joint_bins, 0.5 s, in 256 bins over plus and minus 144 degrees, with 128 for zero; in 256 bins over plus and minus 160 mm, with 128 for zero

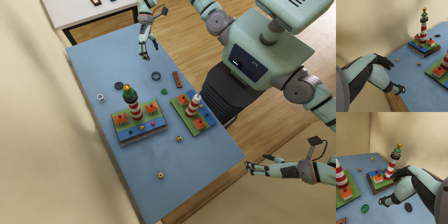R joints 60 113 -35 115 148 -59 28, 457 -298 292, -13 42 -90, 95 30 0, 59, tips 13 3 105, 18 75 105, 4 75 105. L joints 26 96 11 113 137 -77 45, 458 301 291, -13 -41 -90, -96 29 0, 60, tips 13 -3 104, 18 -76 106, 3 -75 105. Torso joints 164. Base. Camera 746 128 819, -28 -27 -92, -77 63 5

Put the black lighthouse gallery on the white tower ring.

128 128 128 128 128 128 128 187 128 128 128 128 128 128 128 128 128 128 128 128 128 128 128 128 190 128 128 128 128 128 128 128 128 128 128 127 127 129
